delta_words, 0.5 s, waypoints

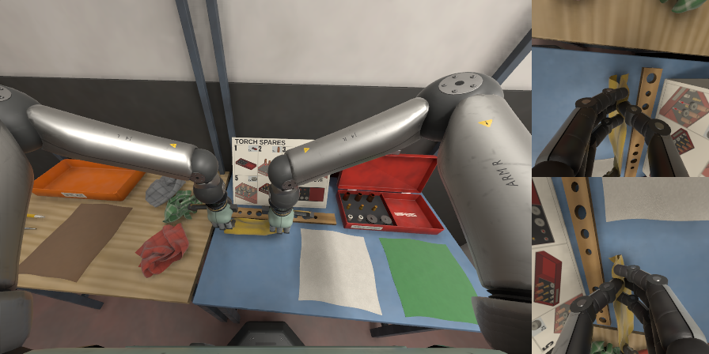R 48 565 326, 2 98 20, -7 20 -98, 0, tips 0 -6 146, 23 0 145, 0 10 149, -23 -1 146. L -140 565 341, 0 98 20, 7 -20 98, 0, tips 0 6 146, 23 1 146, 0 -11 149, -23 -1 146. Base. Head 0 45. Camera 671, 0 71 70, 100 0 0

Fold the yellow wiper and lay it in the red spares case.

R left 2 down 23 near 29 tipaway 6 tipright 1t500510495i500499500m500489496r500498499 L left 2 down 23 near 29 tipaway 6 tipright 1t500489495i500502499m500511496r500502499 B500500500
